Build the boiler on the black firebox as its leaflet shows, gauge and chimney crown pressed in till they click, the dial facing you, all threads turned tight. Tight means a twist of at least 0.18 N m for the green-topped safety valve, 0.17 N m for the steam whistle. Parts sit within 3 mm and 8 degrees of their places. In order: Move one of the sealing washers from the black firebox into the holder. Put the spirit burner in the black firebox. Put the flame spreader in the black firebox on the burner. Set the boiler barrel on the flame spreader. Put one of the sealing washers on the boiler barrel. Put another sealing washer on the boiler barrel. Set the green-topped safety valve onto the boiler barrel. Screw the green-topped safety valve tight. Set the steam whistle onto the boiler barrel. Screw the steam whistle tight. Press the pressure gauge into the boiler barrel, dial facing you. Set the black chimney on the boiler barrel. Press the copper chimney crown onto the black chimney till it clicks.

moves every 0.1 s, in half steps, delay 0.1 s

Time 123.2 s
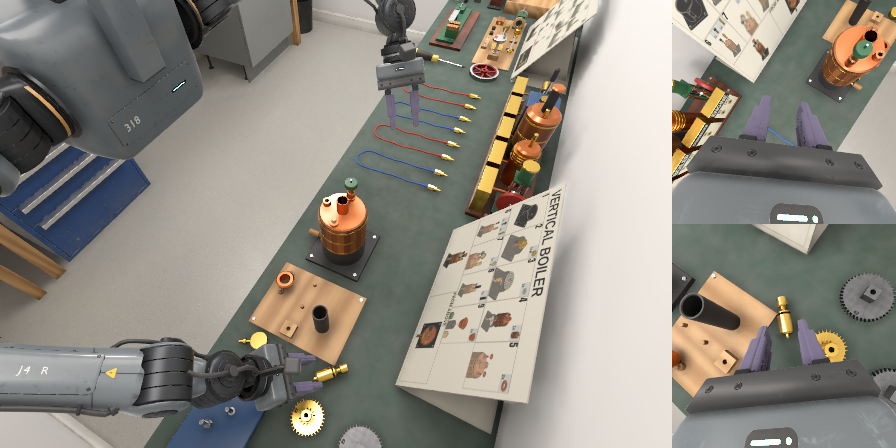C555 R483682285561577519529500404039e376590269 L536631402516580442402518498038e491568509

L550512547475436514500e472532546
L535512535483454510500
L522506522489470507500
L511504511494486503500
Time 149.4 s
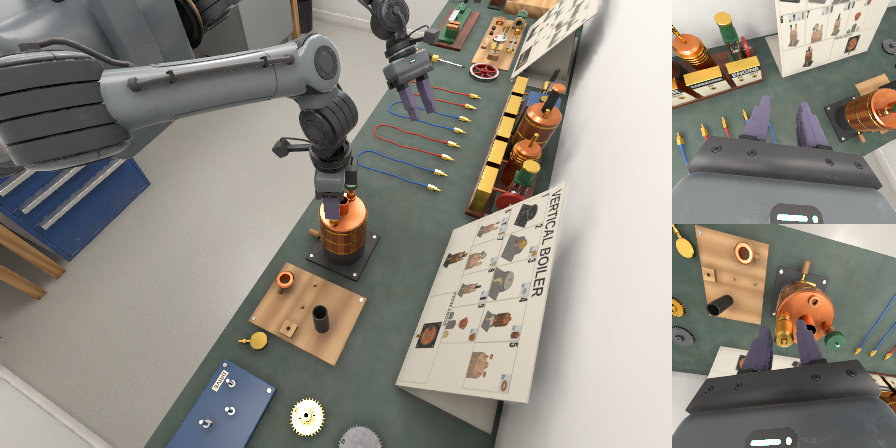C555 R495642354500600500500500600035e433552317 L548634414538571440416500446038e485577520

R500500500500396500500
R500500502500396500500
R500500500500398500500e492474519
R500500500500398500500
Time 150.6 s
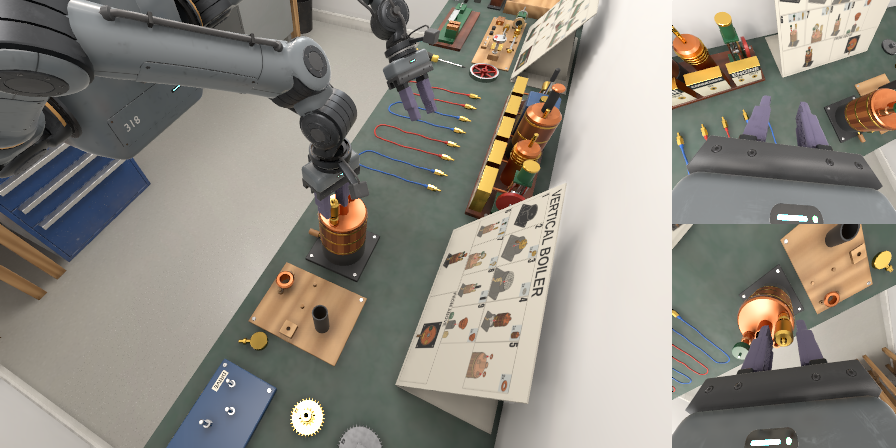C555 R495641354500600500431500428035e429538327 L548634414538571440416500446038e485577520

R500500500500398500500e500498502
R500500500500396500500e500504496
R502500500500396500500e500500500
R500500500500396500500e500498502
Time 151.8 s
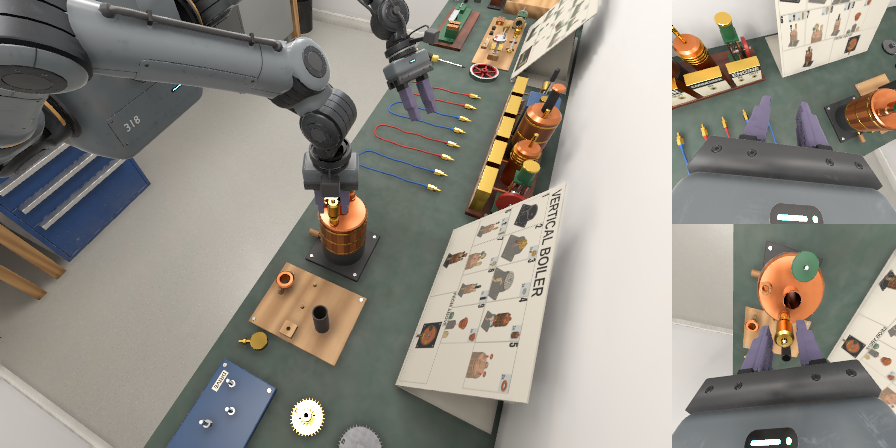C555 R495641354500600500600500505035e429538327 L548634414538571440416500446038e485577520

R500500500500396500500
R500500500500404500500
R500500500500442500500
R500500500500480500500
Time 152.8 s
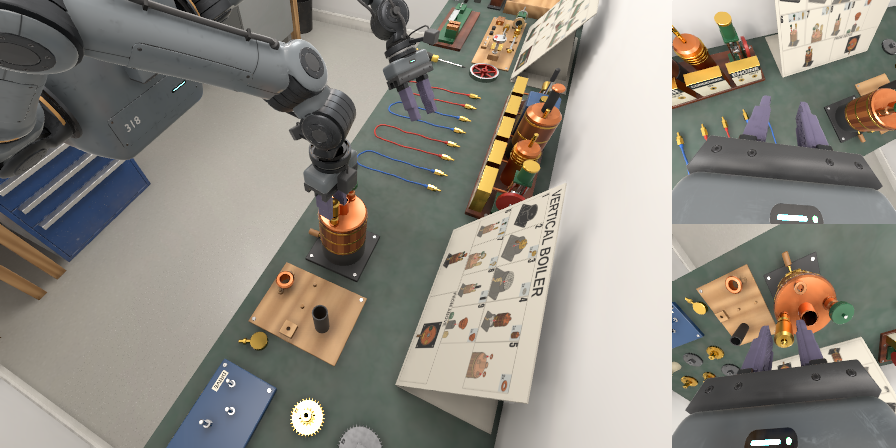C555 R495642354500600500562500579035e428535332 L548634414538571440416500446038e485577520

hold
hold
R500500500500506500500
R500500500500544500495
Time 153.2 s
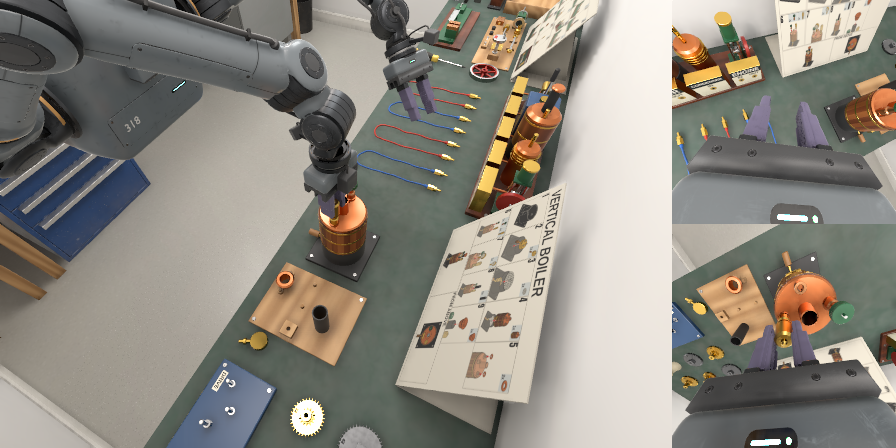C555 R495642354500600500562500579024e428535332 L548634414538571440416500446038e485577520

R500500500500584500500
R500500500500600500500
R500500500500602500500
R500500500500604500500
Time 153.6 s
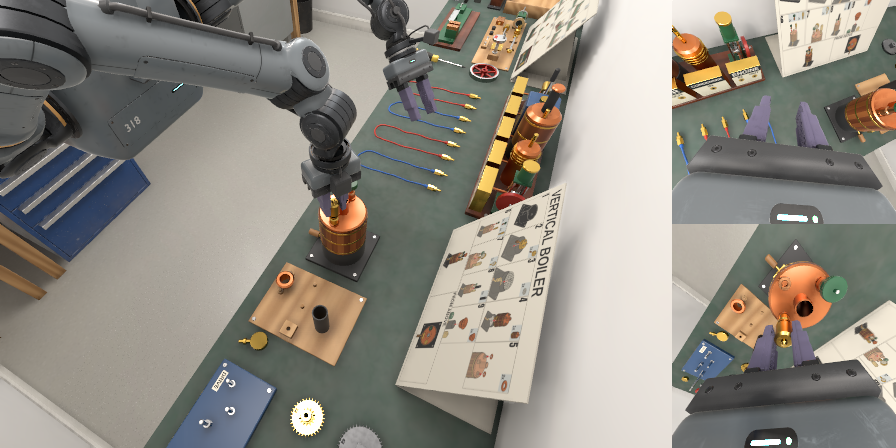C555 R495642354500600500593500537024e429538328 L548634414538571440416500446038e485577520

R500500500500604500500
R500500500502604500500
R500500500502604500500
R498500500500604500500
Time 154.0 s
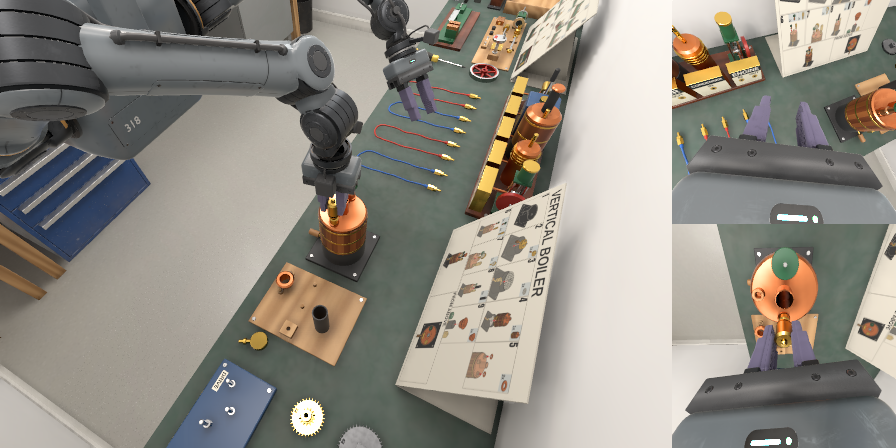C555 R495642354500600500591500460024e431544322 L548634414538571440416500446038e485577520

R498500500500604500500
R498500500500604500500
R498500500500602500500
R498500500500602500500
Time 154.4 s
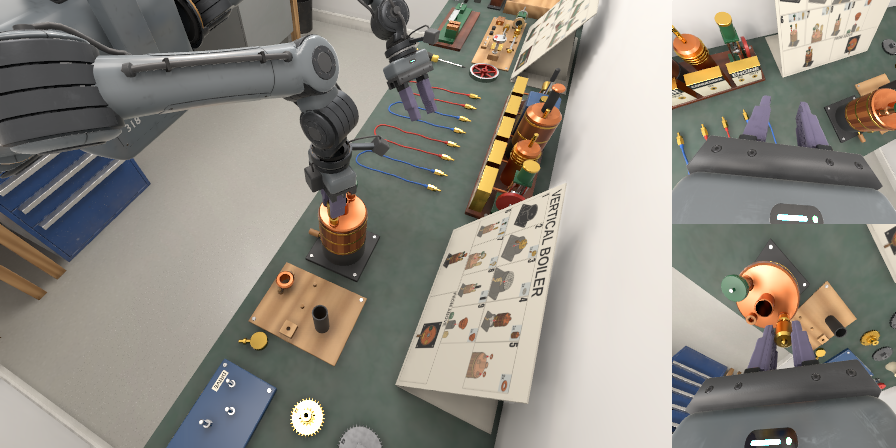C555 R495642354500600500535500406024e433550318 L548634414538571440416500446038e485577520

R498500500500604500500e500504496
R498500500500604500500
R498500500500604500500e498496500
R498500500500604500500e498492502
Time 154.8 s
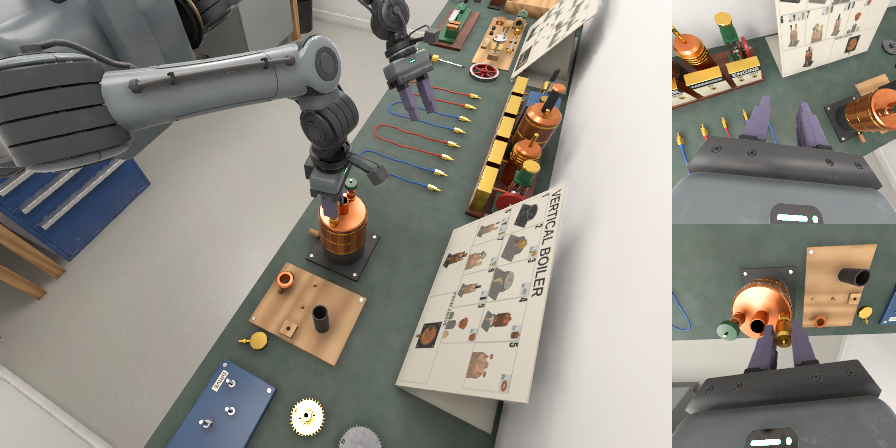C555 R495642354500600500458500409024e434553316 L548634414538571440416500446038e485577520

R498500502500604500500e498494502
R498500502500604500500e500500500
R498500502500602500500e500498502
R500500502500602500500e500500500
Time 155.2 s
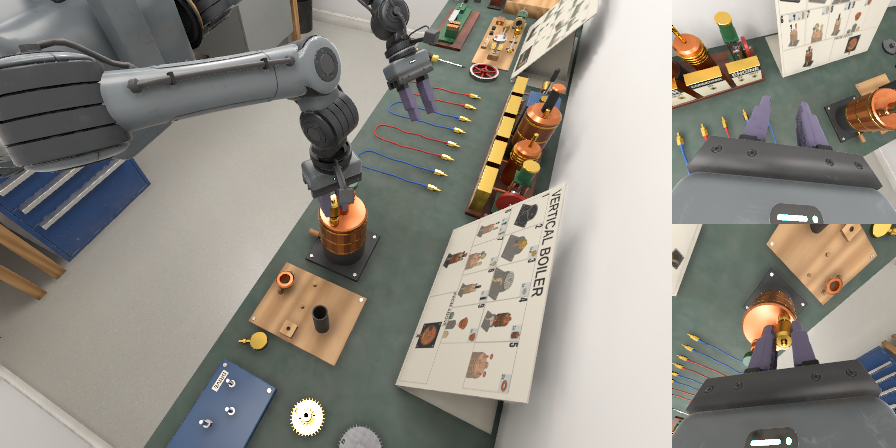C555 R495642354500600500406500467024e433552316 L548634414538571440416500446038e485577520

R500500502500604500500e500500500
R500500502500604500500e498496502
R500500502500604500500e498498500
R500500502500604500500e500500500
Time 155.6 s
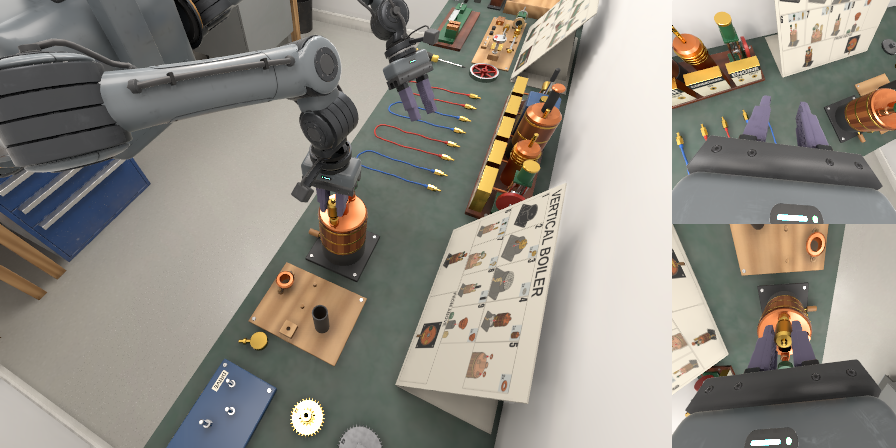C555 R495642354500600500410500544024e433552316 L548634414538571440416500446038e485577520

R500500502500604500500e500500500
R500500502500604500500e500500500
R500500500500604500500e500502498
R500500500500604500500
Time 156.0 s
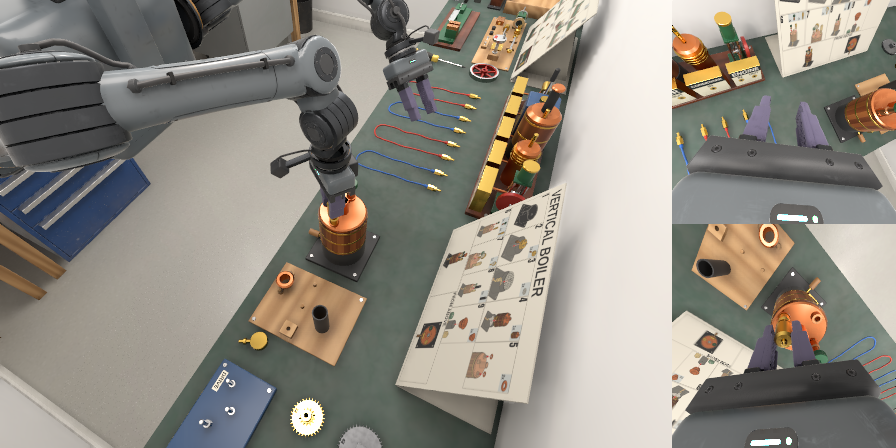C555 R494642354500600500469500595024e433552316 L548634414538571440416500446038e485577520

R502500500500596500500
R502500500500560500500
Re500498502
hold
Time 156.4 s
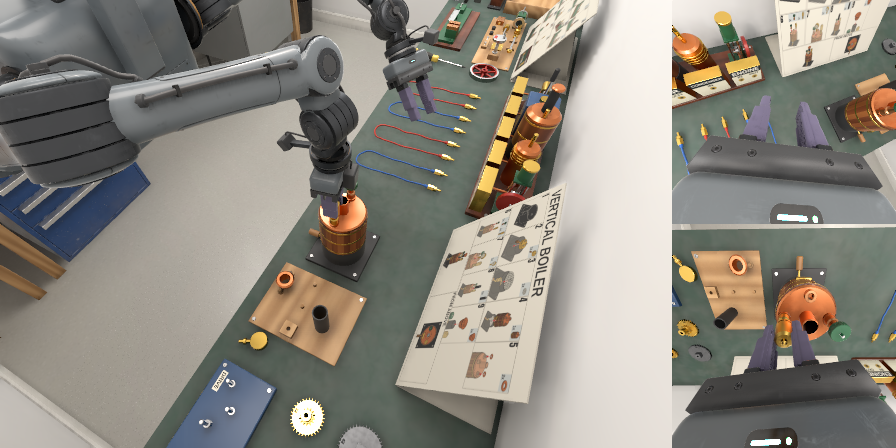C555 R494642354500600500532500595024e434556315 L548634414538571440416500446038e485577520

hold
R500500500500500498511
hold
hold
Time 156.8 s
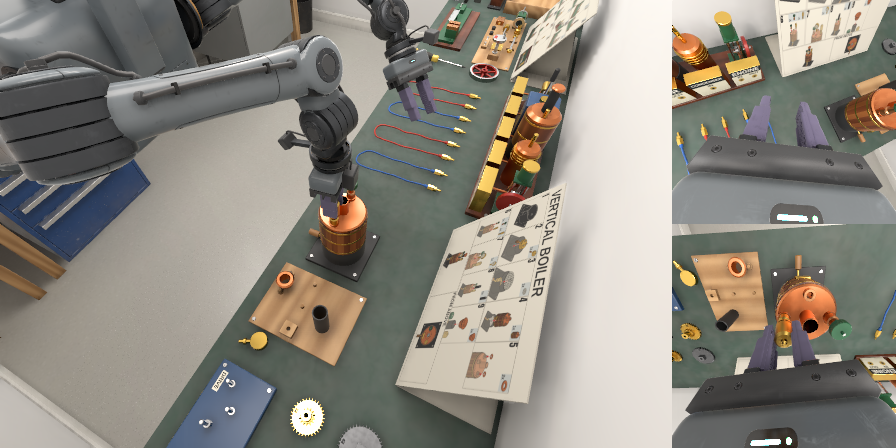C555 R494642354500600500534500594024e434555315 L548634414538571440416500446038e485577520

hold
hold
hold
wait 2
R500500500500492500500
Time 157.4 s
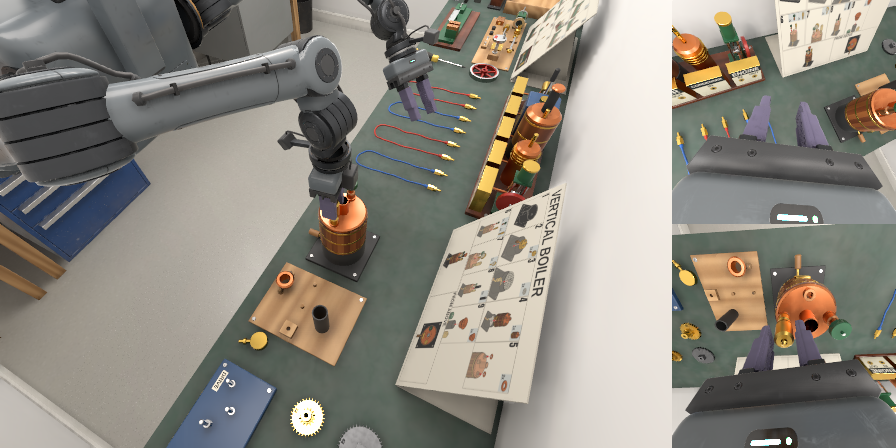C555 R494642354500600500534500594035e434555315 L548634414538571440416500446038e485577520

R500500500500458500500
R500500500500420500500
R500500500500404500500e497476516
R500500500498400500500
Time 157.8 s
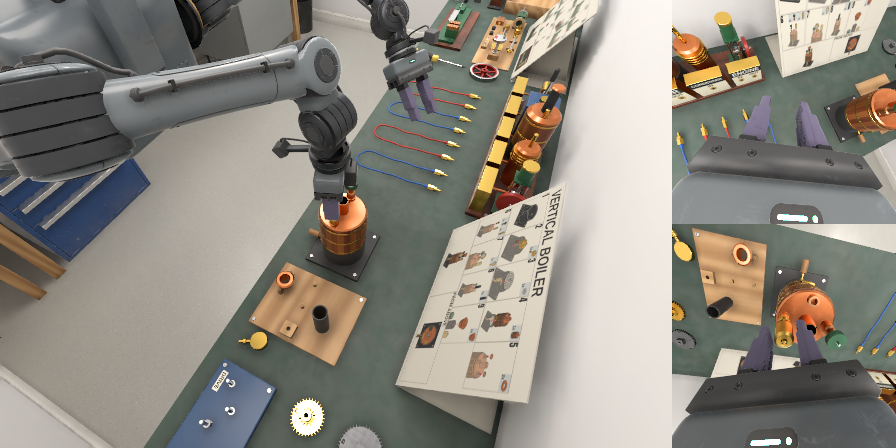C555 R495642354500600500503500600035e433554315 L548634414538571440416500446038e485577520

R500500500498400500500
R500500500500400502500e494476518
R500500500500400500500
R500500500500400500500
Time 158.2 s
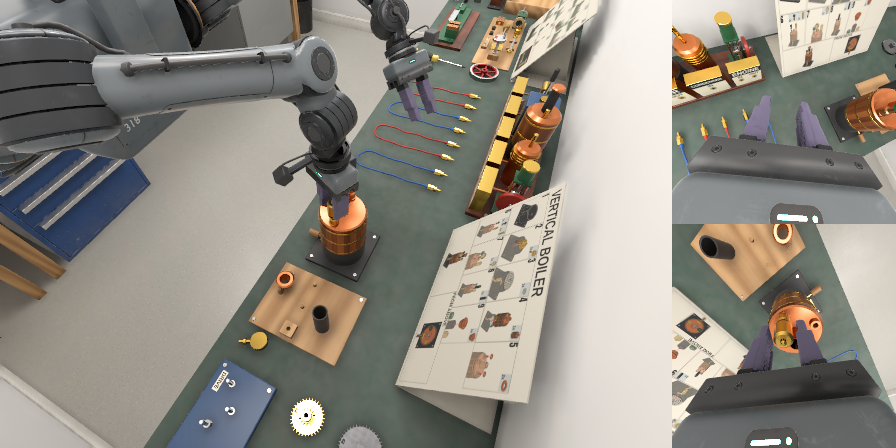C555 R495642354500600500433500574035e432548319 L548634414538571440416500446038e485577520

R500500500500402500500e492474519
R502498500500400500500
R500500500500400500500
R500500500500408500500
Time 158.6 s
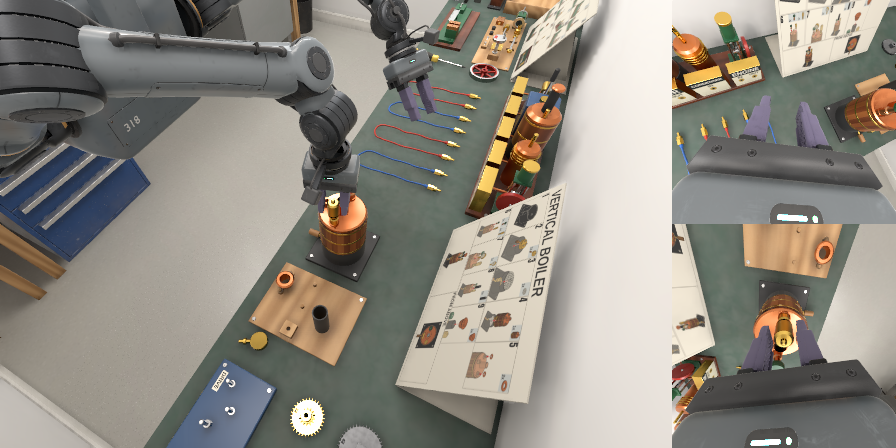C555 R495642354500600500400500507035e431542323 L548634414538571440416500446038e485577520

R500500500500444500500
R500500500500480500500
hold
hold
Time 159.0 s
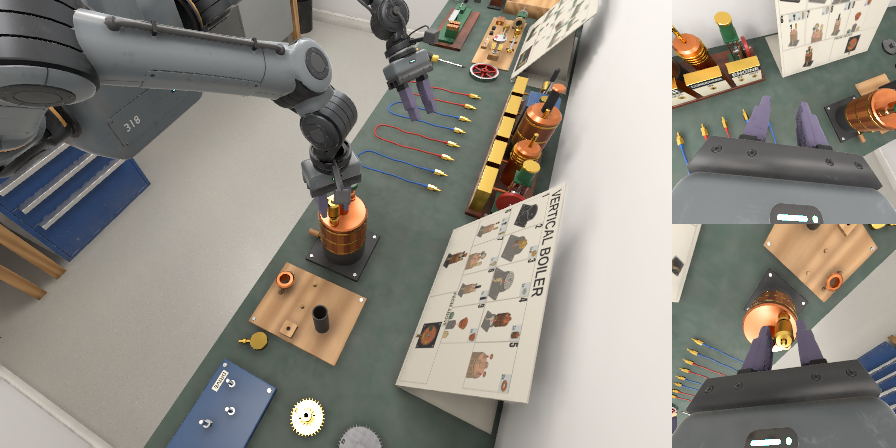C555 R495642354500600500407500463035e430540325 L548634414538571440416500446038e485577520

hold
R500500500500502500465
hold
hold
hold
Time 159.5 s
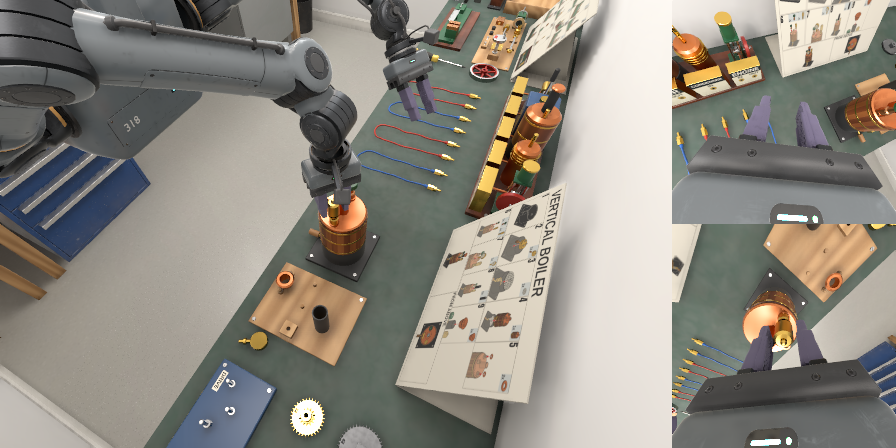C555 R495642354500600500407500463035e430540325 L548634414538571440416500446038e485577520

hold
R500500498
R500500498500506500500e498496504
R500500498500538500500e500504496
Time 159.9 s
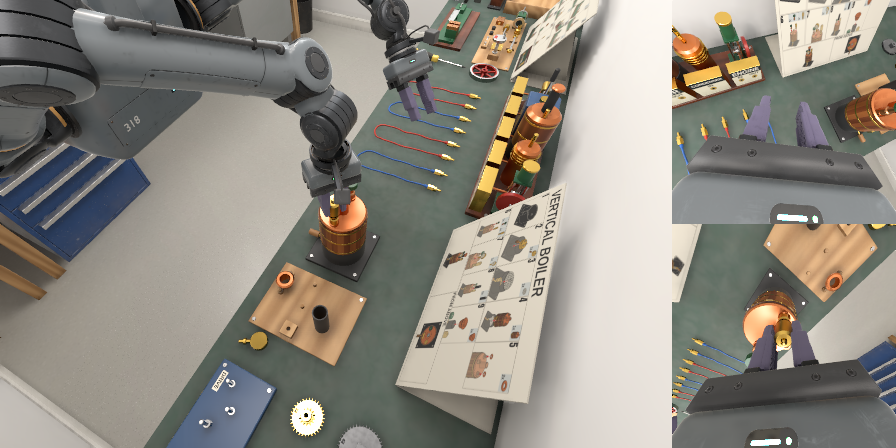C555 R495642354500600500407500463023e430540325 L548634414538571440416500446038e485577520

R500500498500574500500
R500500498500590500500
R500500498500592500500
R500500498500592500500e506518482
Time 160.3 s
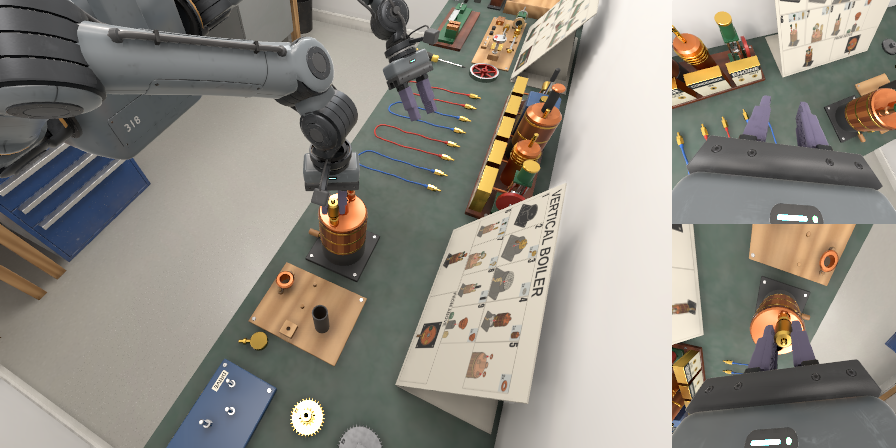C555 R495642354500600500400500509023e431543323 L548634414538571440416500446038e485577520

R500500498500592500500
R500500498500592500500
R500500498500592500500
R500500498500594500500e505520488
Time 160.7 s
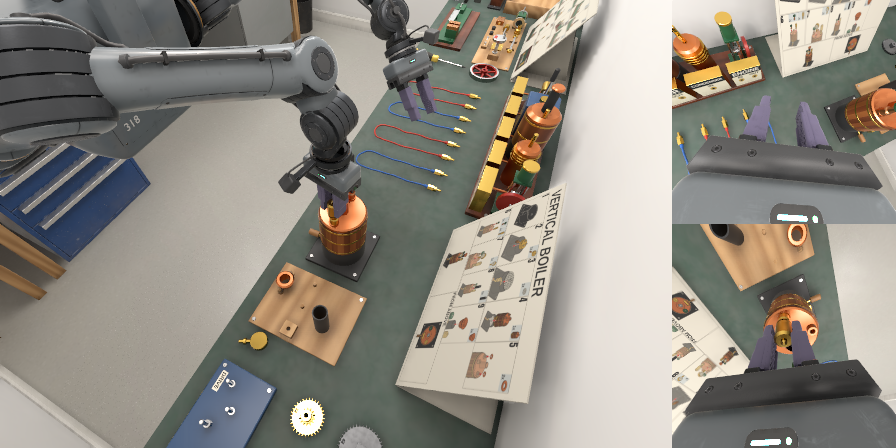C555 R495642354500600500429500571024e432548319 L548634414538571440416500446038e485576520

R500500500500596500500
R502500500500594500500
R502500500500588500500
R500500498500556500500e502508496
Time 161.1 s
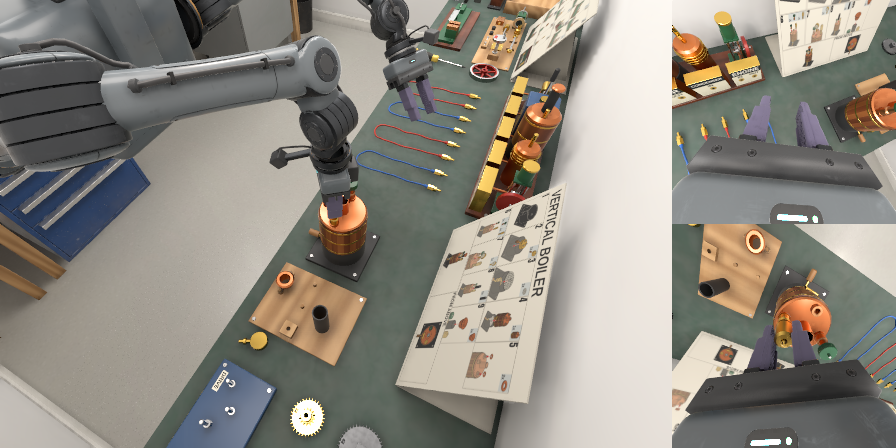C555 R495642354500600500491500600024e434553316 L548634414538571440416500446038e485577520

R500500498500520500500
hold
hold
R500500498498502500511
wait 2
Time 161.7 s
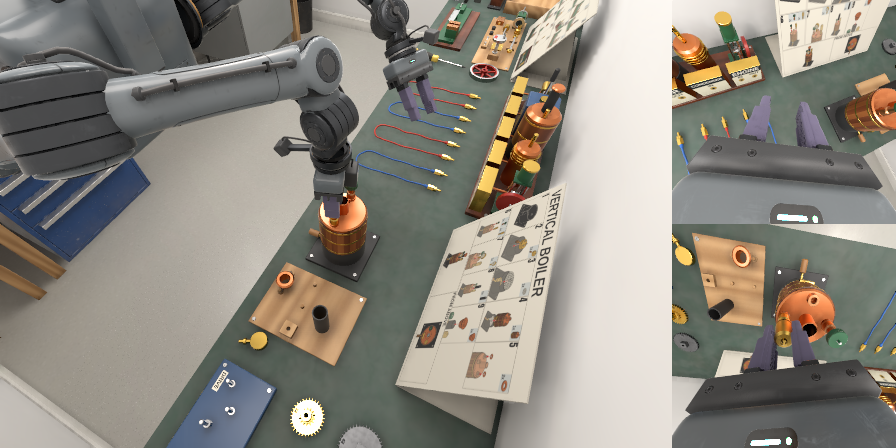C555 R495642354500600500515500599024e434554316 L548634414538571440416500446038e485577520

hold
hold
hold
R500490502
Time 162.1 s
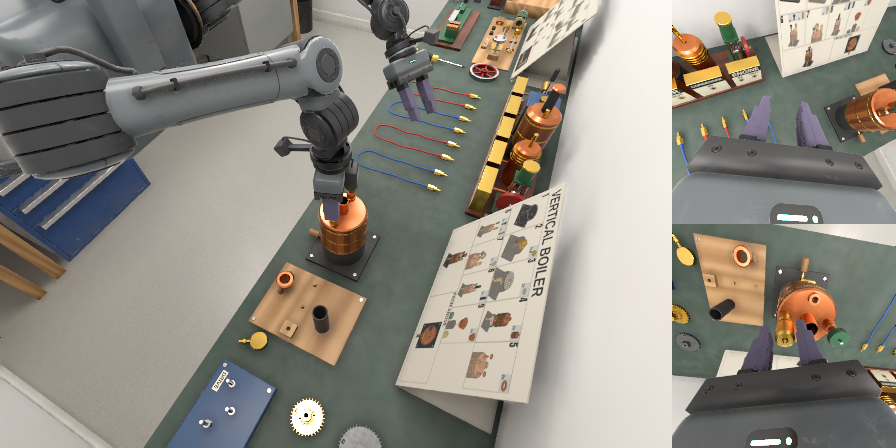C555 R495642354500600500516501599035e434554316 L548634414538571440416500446038e485577520

R498478500e491478505
R493462493e480460504
R485450485500500498505e468458493
R471450469500498496500
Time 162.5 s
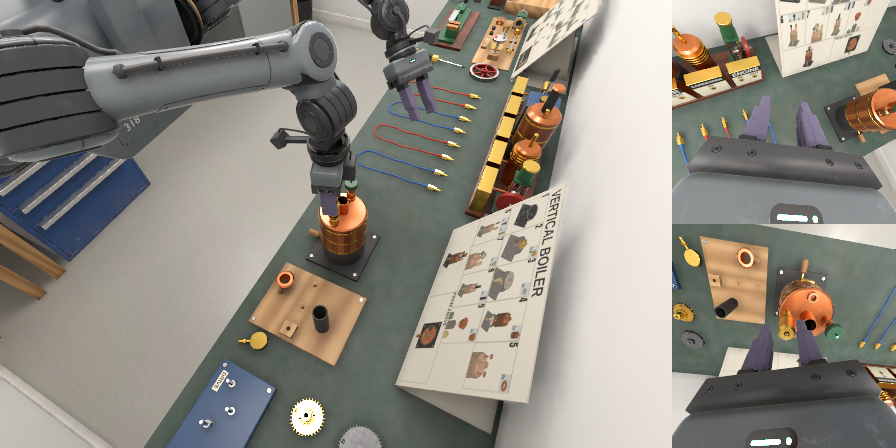C555 R494636353500600499516501599035e432549317 L548634414538571440416500446038e485576520

R454460458500496496500
R443474447499496494500
R437486442499498494500
R433498440499498494500e428496435
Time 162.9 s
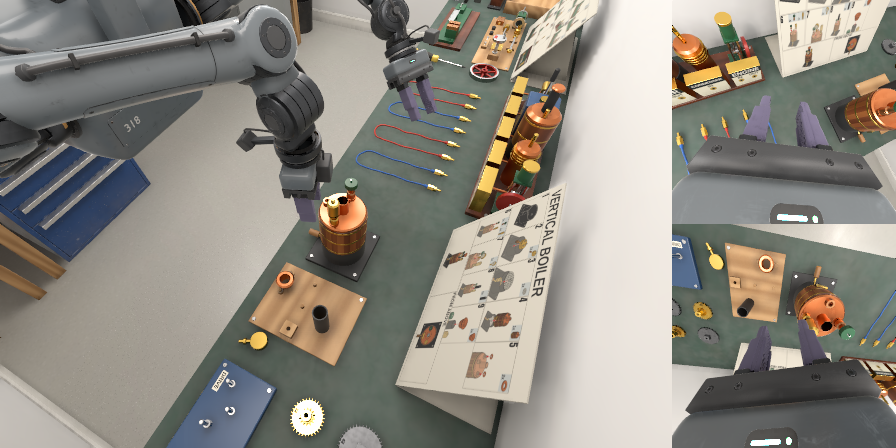C555 R483628343505600499514500599040e420544306 L548634414538571440416500446038e485577520

R433510440501496494500e425502437
R435522442501496494500e427512439
R437530444499496494500
R439536446499496494500
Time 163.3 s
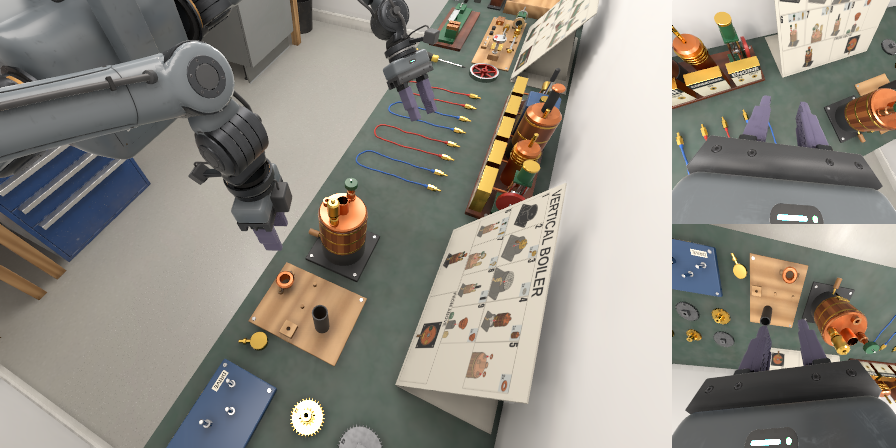C555 R468631330510600499512500599040e404544292 L548634414538571440416500446038e485577520

R443544447499496494500
R446554451498496496500
R450558455500496496500
R454564458501498494500e441544466
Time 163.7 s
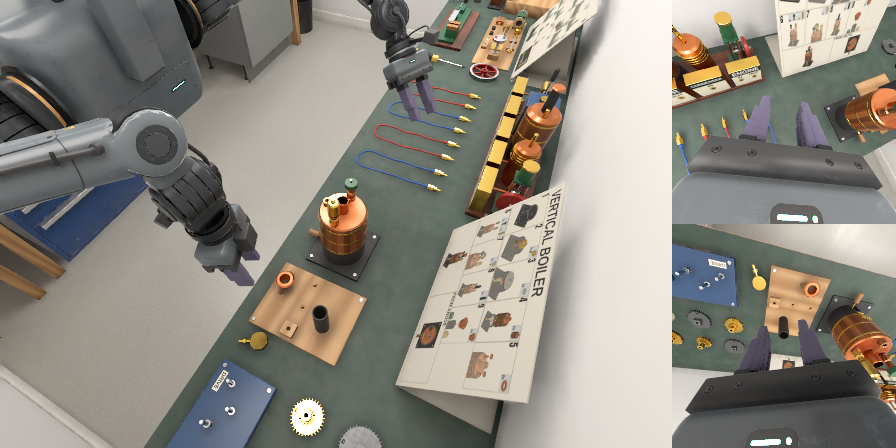C555 R456642318514599499508500600040e389553280 L548634414538571440416500446038e485577520

R457570462499498494500e446546471
R463576466499496494500
R469580471499496494500e458572472
R474582476499496494500e460580474
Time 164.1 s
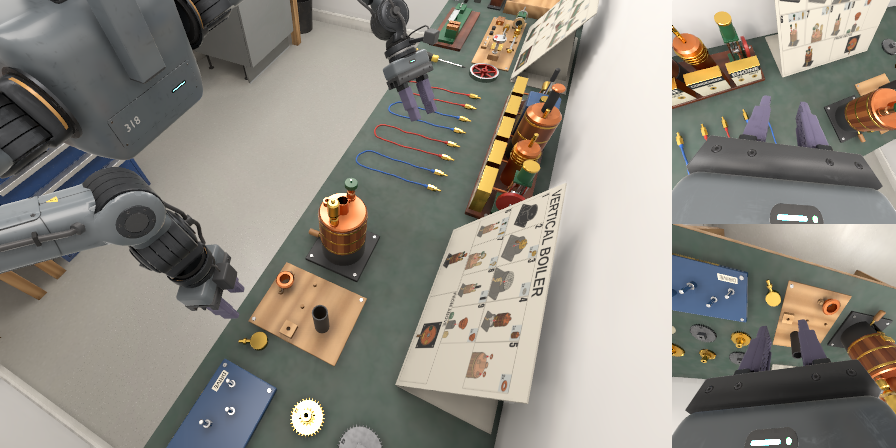C555 R447658310519598499506500600040e377564273 L548634414538571440416500446038e485577520

R478584478499496494500e465574483
R484582482499498494500e473556489
R487574487499498494500e476548494
R491554491501498494500e478542496
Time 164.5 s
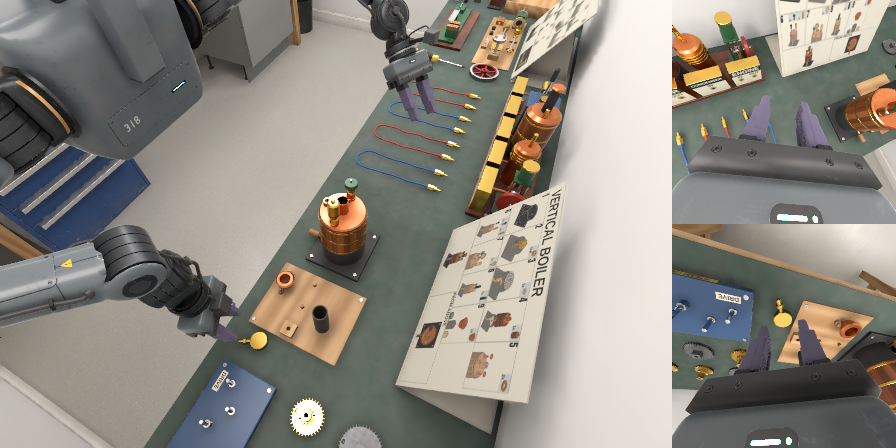C555 R442676306524597499503501600040e370579269 L548634414538571440416500446038e485577520

R494534495e488530497
R498514498e494508499
Re500502500
R500500500
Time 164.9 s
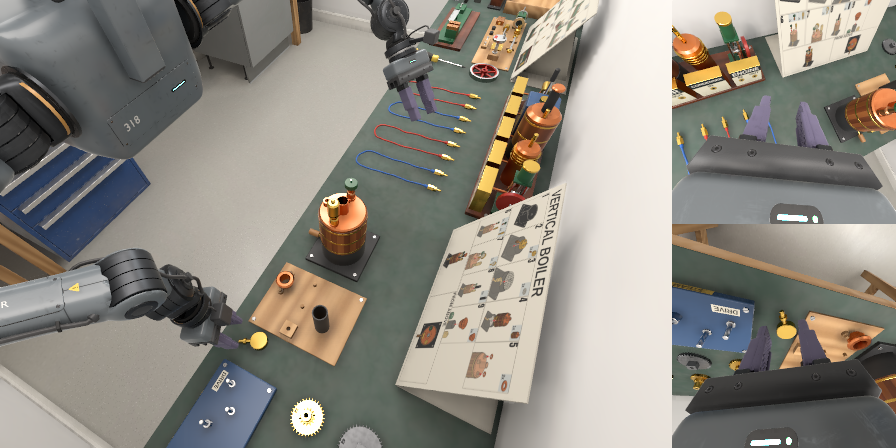C555 R442683305526597499502500600040e367586269 L548634414538571441416500446038e485577520

hold
hold
R502508500
R504520498500498500500
R506534499
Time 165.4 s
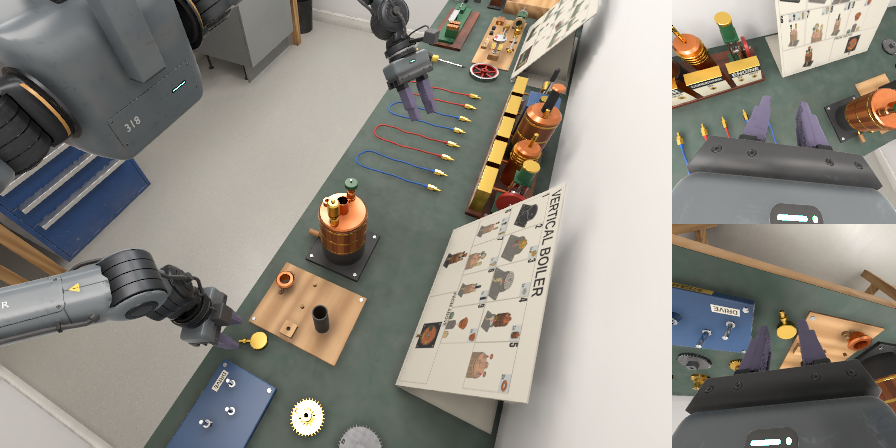C555 R442683305526597499503500600040e367586269 L548634414538571440416500446038e485577520

R508542499
R508540499502500498500
R506532501
R504522500500500500500
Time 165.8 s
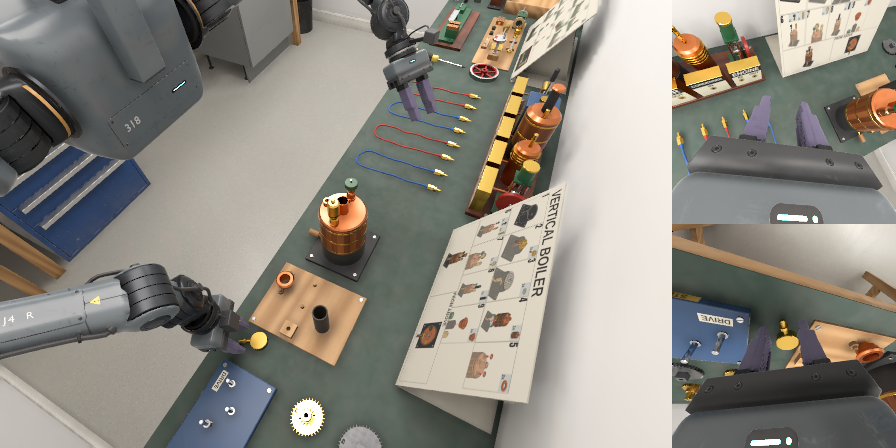C555 R443692305526597500502499600040e370589269 L548634414538571440416500446038e485577520

R502512500
hold
hold
R500500500
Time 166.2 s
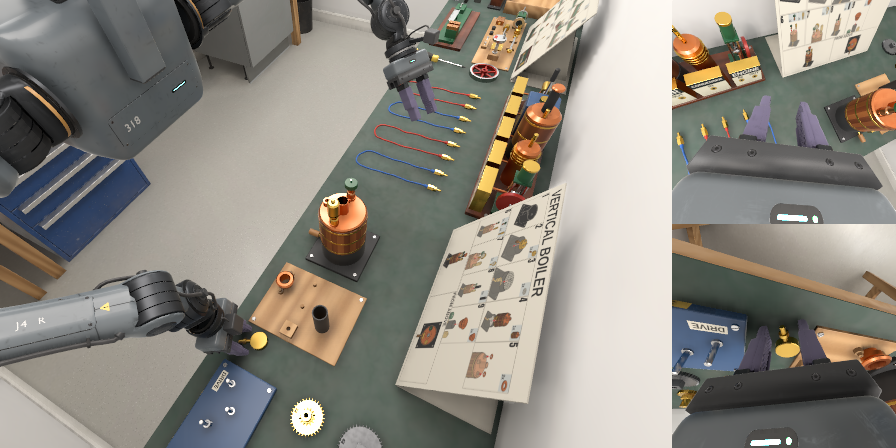C555 R444695305526597500502499600040e372591269 L548634414538571440416500446038e485577520

hold
R502500500500500500460
R500500500
hold
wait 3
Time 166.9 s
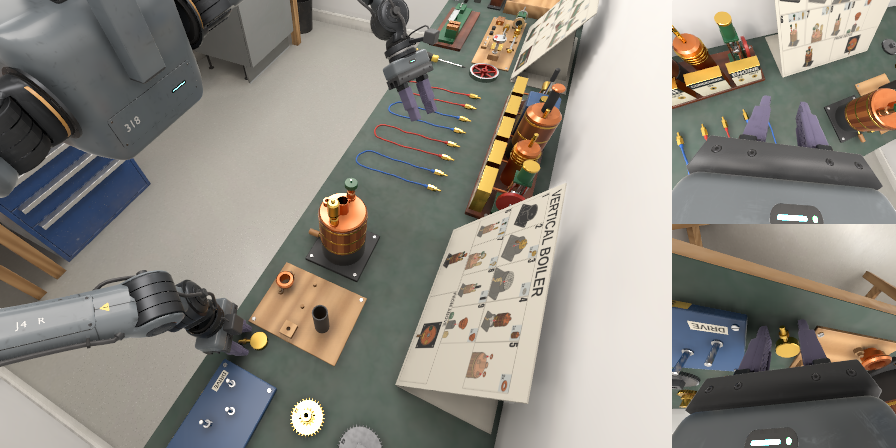C555 R444695305526597500502499600034e372591269 L548634414538571440416500446038e485577520

hold
hold
hold
hold
R500492500 L491498487498506500500
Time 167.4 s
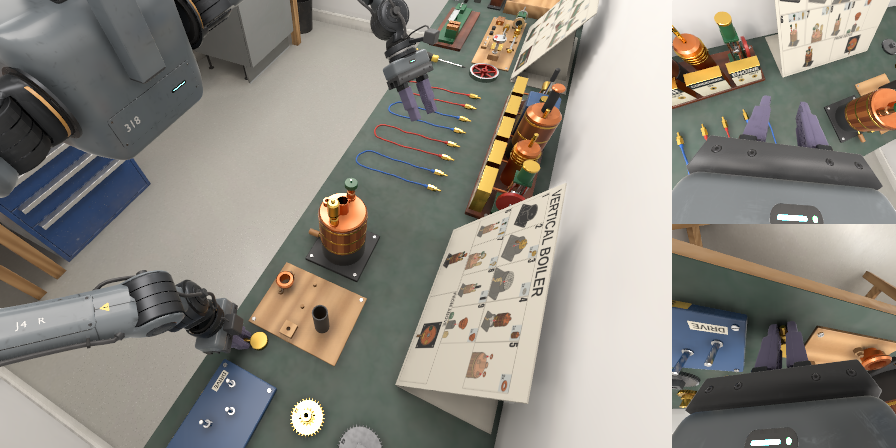C555 R444695305526597500502499600012e372591269 L548634414538571440416500446038e485577520

R502482500500498498500 L479496468496512500514
R514464505505494492500 L463494442494522499500
R527448513509488485500e470484497 L449492423494532501500
R548434521515476473500 L440488410492536501500
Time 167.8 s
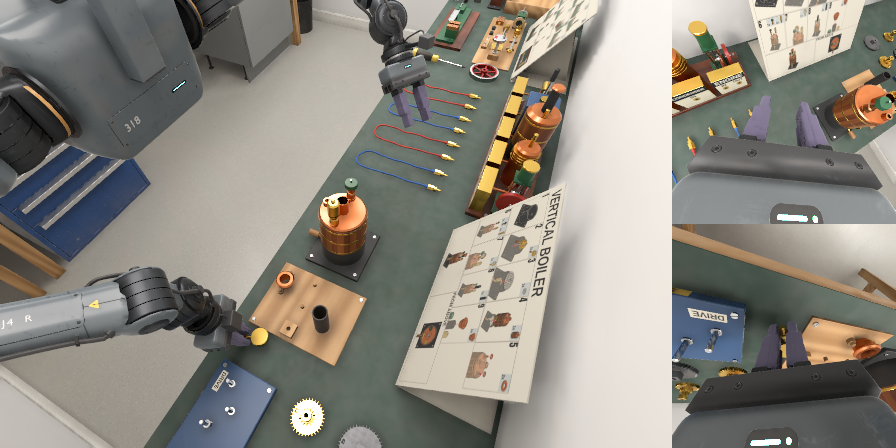C555 R446689306530595503498497600012e369590269 L542633404530569434409499458045e487576518

R566422530520466462500 L439486404490538499500
R575416537524460456500 L435488404490540499500e533484445
R581412540526456452500 L435486404490540501500e534482439
R583410538527454448500 L436484406490540501500e532484439
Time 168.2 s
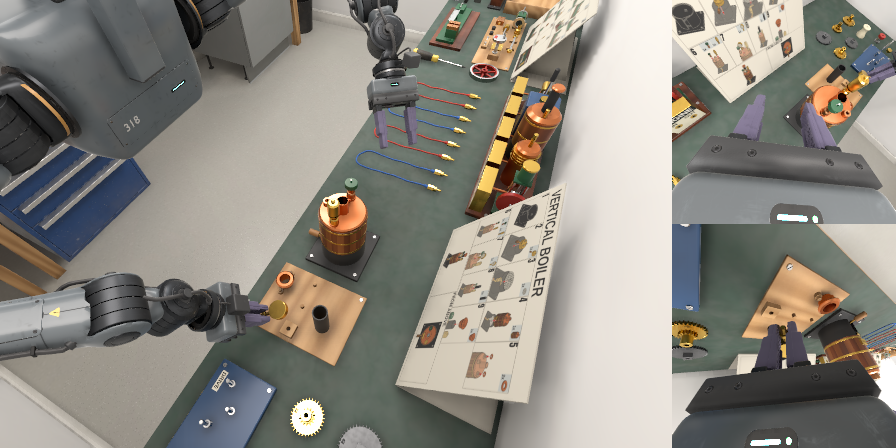C555 R460672313551581528470486594012e360588269 L528630383509564424401497486052e494573508

R581408540527456448500 L434486406490540499500
R577406539527456448500 L434488408490540499500
R575408539527456448500 L434486408490540501500
R569414536526458452500e564508498 L436486408490540501500
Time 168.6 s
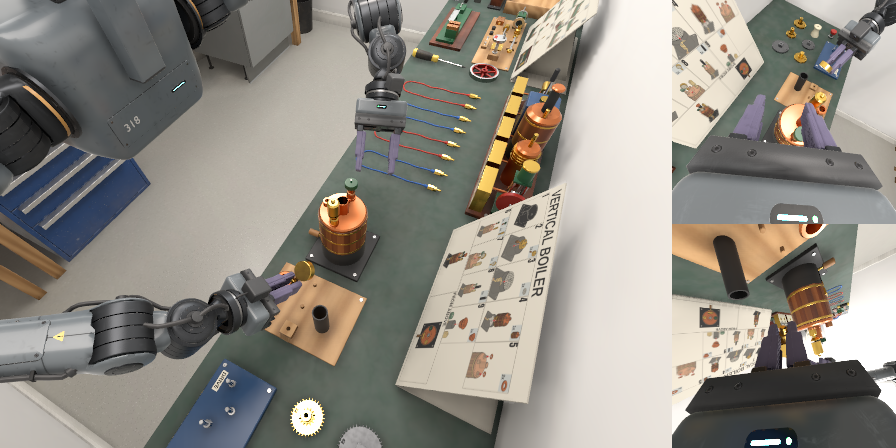C555 R478652321561550561435488575012e362589269 L513627362484558420402497517052e501571492

R559424532524464458500 L436486410490538501500
R542444522517474469500 L440486414490536499500e515496407
R525466514510484481500 L445488423492534499500
R511484507505492490500 L457492444494524501500
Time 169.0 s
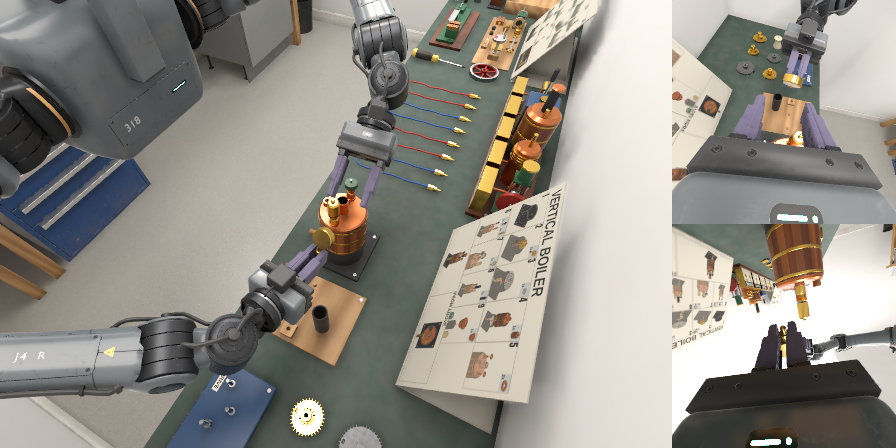C555 R489637327554523581417499555012e375592269 L500624343461553424411499545052e506570472

L473496465496514502500
L489498485496508500500
hold
L500500500
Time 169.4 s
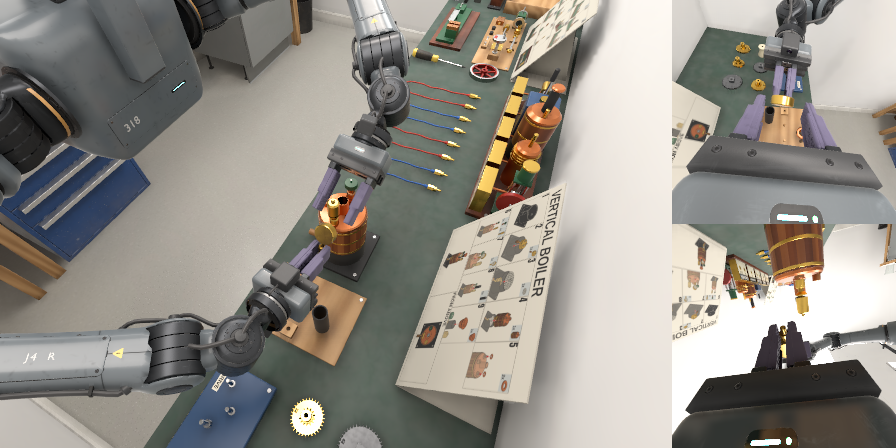C555 R490636328552521583415500553012e377593269 L495623336453550427416500554052e507571462

hold
hold
L497506494502500500500
L491512485
L486518475
